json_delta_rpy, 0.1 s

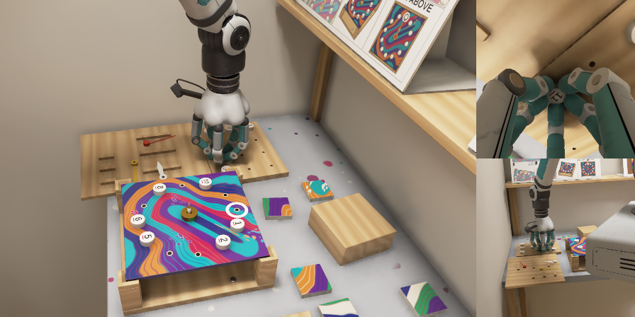R 573 -255 26, 0 0 -100, 53 -85 0, 16, tips 0 -17 146, 18 -6 145, 10 13 146, -9 13 146, -15 -5 146. Base. Camera -54 -497 510, 77 25 -59, 35 -94 5

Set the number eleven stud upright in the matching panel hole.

{"arm": {"position": {"x": -0.4, "y": 0.0, "z": 1.3}, "grip": 0.01, "ring": {"ring_x": -0.3, "ring_y": 0.4, "ring_z": 1.0}, "little": {"little_x": -0.2, "little_y": 0.1, "little_z": 1.0}}}
